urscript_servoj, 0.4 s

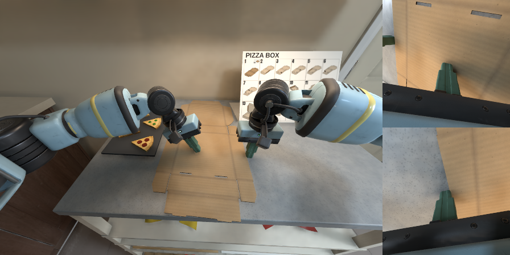R joints 126 38 -88 100 -87 95 -114, 523 -181 12, 0 -2 -100, 6 100 -2, 0. L joints 118 26 -82 92 100 -70 60, 537 -1 16, -2 -50 -87, 6 87 -50, 0. Torso joints 330. Base. Head 3 39. Camera 222 3 362, 78 4 -63, 5 -100 0
servoj([2.1926, 0.6612, -1.5387, 1.7479, -1.5188, 1.6541, -1.9926]) # right
rq_move(255) # right
servoj([2.0613, 0.4475, -1.4325, 1.6014, 1.7503, -1.2163, 1.0524]) # left
rq_move(255) # left
set_torso([0.330])
set_base([0.000, 0.000, 0.0000])
set_head([0.0482, 0.6805])

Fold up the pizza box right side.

servoj([2.2203, 0.6302, -1.5141, 1.7248, -1.4861, 1.6792, -1.9842]) # right
servoj([2.0494, 0.4430, -1.4447, 1.5948, 1.7425, -1.2140, 1.0482]) # left
set_base([0.000, 0.000, 0.0001])
set_head([0.0472, 0.6788])
